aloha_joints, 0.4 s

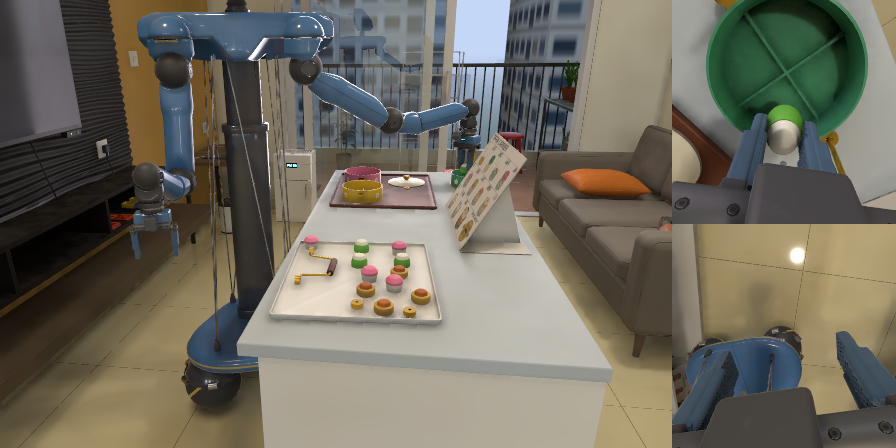R joints 9 4 111 0 -112 -9, 452 -271 807, 5 0 -100, 0 -100 0, 94. L joints 95 53 50 0 -102 23, 29 843 909, 0 0 -100, 89 46 0, 32. Torso joints 627. Base. Camera 1843 7 1361, -93 16 -34, 18 98 -1
[1.651, 0.919, 0.869, -0.002, -1.783, 0.396, 0.34, 0.151, 0.066, 1.937, 0.006, -1.953, -0.151, 1.00, 0.627, 0.000, 0.000, 0.000]

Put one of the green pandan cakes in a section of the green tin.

[1.655, 0.906, 0.835, -0.002, -1.736, 0.392, 0.32, 0.151, 0.065, 1.937, 0.006, -1.953, -0.151, 1.00, 0.627, 0.000, 0.000, 0.000]
